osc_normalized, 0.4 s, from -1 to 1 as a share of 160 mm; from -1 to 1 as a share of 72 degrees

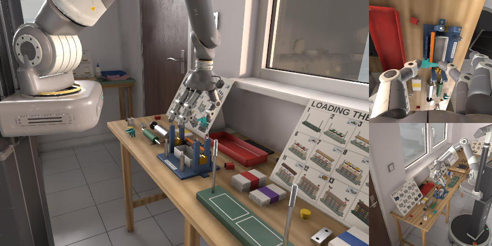R 497 154 174, -3 -1 -100, -95 -30 3, 38, tips 0 -32 176, 30 100 174, 0 29 178, -30 106 171. Base. Camera 236 -723 463, 21 92 -32, 98 -22 2

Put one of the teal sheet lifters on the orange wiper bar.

[-0.007, 0.043, -0.346, -0.002, -0.002, 0.000, 0.69, 0.000, 0.000, 0.000, 0.000, 0.000, 0.000, 0.000, 0.000, 0.000, 0.000, 0.000, 0.000, 0.000, 0.000, 0.000]
